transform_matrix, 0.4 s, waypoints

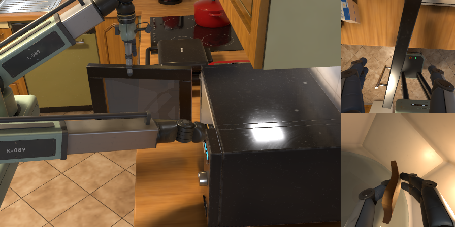R 900 51 137, 98 5 -20, 17 -71 68, 4, tips 0 -10 145, 12 11 146, -12 11 146. L 496 304 306, 0 0 -100, 0 -100 0, 126, tips 0 75 145, 12 -74 147, -12 -74 147. Camera 591 -953 904, 3 84 -55, 100 -5 -3
right matrix: 0.114 0.174 0.978 0.900 0.701 -0.712 0.045 0.051 0.705 0.680 -0.203 0.137; gripper: 0.004; thumb: 0.000 -0.010 0.145; index: 0.012 0.011 0.146; middle: -0.012 0.011 0.146
left matrix: 1.000 0.000 0.000 0.496 0.000 -1.000 0.000 0.304 0.000 0.000 -1.000 0.306; gripper: 0.126; thumb: 0.000 0.075 0.145; index: 0.012 -0.074 0.147; middle: -0.012 -0.074 0.147

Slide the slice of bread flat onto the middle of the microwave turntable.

right matrix: 0.096 0.279 0.955 0.897 0.787 -0.609 0.099 0.076 0.610 0.742 -0.278 0.124; gripper: 0.003; thumb: 0.000 -0.009 0.145; index: 0.012 0.010 0.147; middle: -0.012 0.010 0.145
left matrix: 1.000 0.000 0.000 0.495 0.000 -1.000 0.000 0.303 0.000 0.000 -1.000 0.306
